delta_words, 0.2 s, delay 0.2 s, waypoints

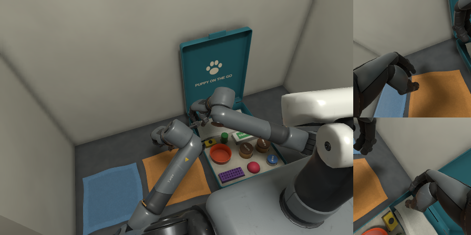R 31 764 619, 1 100 -1, -67 1 74, 26, tips 17 25 124, 25 68 124, 6 68 125, -13 40 66. L -107 759 501, 0 100 -1, 68 0 -73, 26, tips 17 -25 123, 25 -68 124, 6 -68 125, -13 -40 66. Base. Camera 930, -7 76 64, 100 9 0

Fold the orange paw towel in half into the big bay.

R right 2 tipaway 0 open 1t500500500i500500500m500501499r500500500 L right 1 cw 1 open 1t500500500i500500500m500499500r500499500 B500500533
